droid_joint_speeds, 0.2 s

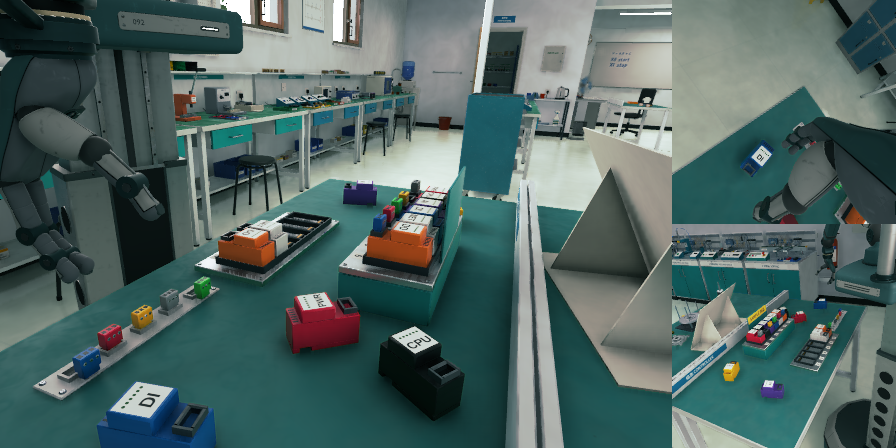R joints 28 59 81 40 119, 597 -255 1000, 50 33 -80, -67 -44 -60, 82, tips 15 -2 124, 21 95 125, 4 95 125. Torso joints 859. Base. Camera 944 -352 1128, -65 68 -34, 71 70 3

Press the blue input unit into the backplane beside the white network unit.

[0.00, 0.05, -0.03, -0.01, 0.00, 0.14, 0.000, 0.000, 0.000, 0.000, 0.000, 0.000, 0.000, 0.000, 0.000, -0.072, 0.000, 0.000, 0.00]
